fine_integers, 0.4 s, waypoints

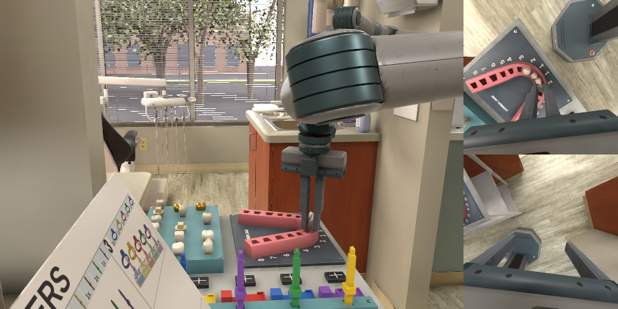R 476 -213 228, 0 0 -100, 0 -100 0, 128. L 439 255 17, 0 0 -100, -100 -1 0, 15. Base. Camera 246 1055 374, 42 -87 -24, -90 -44 0
47647,-21286,22787,31415,2,-30,12800,43907,25548,1707,22336,-22053,6,1455,0,0,0

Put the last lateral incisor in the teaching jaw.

47654,-21283,22785,31418,1,-14,12800,43919,25517,1722,22336,-22059,3,3355,-3,-2,-5
